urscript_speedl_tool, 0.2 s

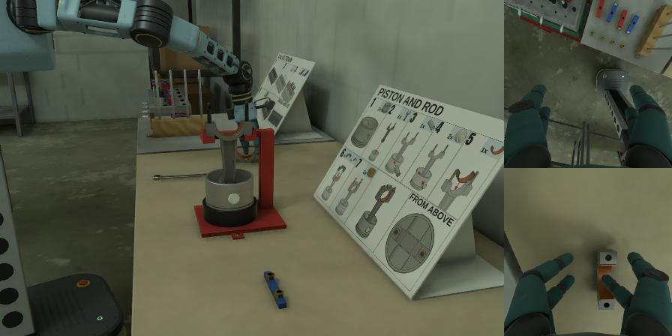R 0 374 1290, 20 98 -1, -3 0 -100, 75, tips 19 -28 131, 19 63 131, -19 28 131, -19 -28 131. L -562 -6 1774, 0 100 0, 54 0 -84, 112, tips 19 66 131, 19 -66 131, -19 -66 131, -19 66 131. Base. Camera 416, 0 33 95, 100 0 0

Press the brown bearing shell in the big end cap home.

speedl(in_tool([-0.001, 0.000, 0.029, 0.00, 0.00, 0.00]), a=5) # right
rq_move(78) # right
set_thumb([0.000, 0.000, 0.000]) # right
set_index([0.000, 0.000, 0.000]) # right
set_middle([0.000, 0.000, 0.000]) # right
set_ring([0.000, 0.000, 0.000]) # right
speedl(in_tool([0.000, 0.000, 0.000, 0.00, 0.00, 0.00]), a=5) # left
rq_move(0) # left
set_thumb([0.000, 0.000, 0.000]) # left
set_index([0.000, 0.000, 0.000]) # left
set_middle([0.000, 0.000, 0.000]) # left
set_ring([0.000, 0.000, 0.000]) # left
set_base([0.000, 0.000, 0.00])
